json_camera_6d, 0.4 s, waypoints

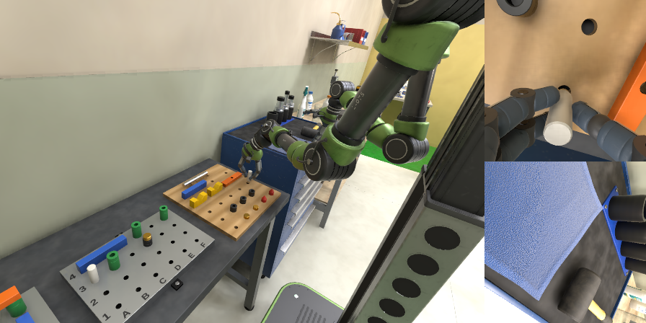R 342 -177 1151, -40 24 88, -20 -96 17, 126, tips 0 -75 146, 12 74 147, -12 74 147. L 29 61 1029, -11 87 47, -94 -25 24, 8, tips 0 12 145, 12 -13 146, -12 -12 147. Base. Camera 1439, 11 -88 -47
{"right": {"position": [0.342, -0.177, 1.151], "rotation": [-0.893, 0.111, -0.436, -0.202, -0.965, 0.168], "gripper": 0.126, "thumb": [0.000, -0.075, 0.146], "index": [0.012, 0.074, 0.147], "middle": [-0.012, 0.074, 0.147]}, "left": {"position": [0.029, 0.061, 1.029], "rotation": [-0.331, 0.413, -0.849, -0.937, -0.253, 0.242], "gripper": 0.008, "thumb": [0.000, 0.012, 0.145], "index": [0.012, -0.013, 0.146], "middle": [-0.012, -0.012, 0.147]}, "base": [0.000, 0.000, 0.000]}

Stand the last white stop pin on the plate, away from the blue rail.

{"right": {"position": [0.342, -0.177, 1.151], "rotation": [-0.893, 0.112, -0.435, -0.202, -0.965, 0.167], "gripper": 0.126, "thumb": [0.000, -0.075, 0.146], "index": [0.012, 0.074, 0.147], "middle": [-0.012, 0.074, 0.147]}, "left": {"position": [0.017, 0.045, 0.986], "rotation": [-0.252, 0.432, -0.866, -0.961, -0.220, 0.170], "gripper": 0.000, "thumb": [0.000, 0.002, 0.141], "index": [0.012, -0.005, 0.143], "middle": [-0.012, -0.004, 0.144]}, "base": [0.000, 0.000, 0.000]}
